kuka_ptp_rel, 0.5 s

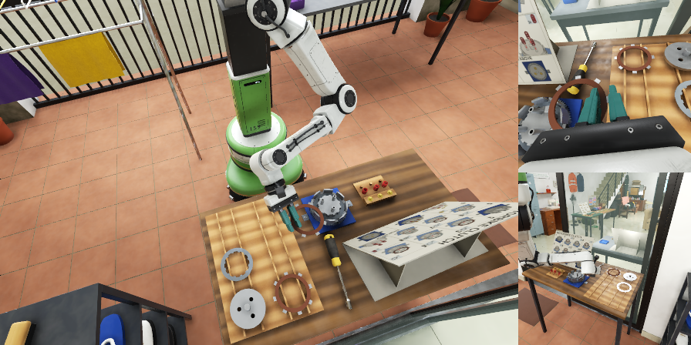R joints -62 41 114 118 14 -83 103, 778 -80 97, 78 17 -60, 22 -98 1, 19. Torso joints 588. Base. Camera 1072 -222 884, -55 10 -83, 28 96 -7

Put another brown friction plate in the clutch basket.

PTP_REL {A1 -5.68, A2 -3.64, A3 -2.05, A4 -0.39, A5 4.18, A6 -11.30, A7 -5.22}
GRIP(15.0)
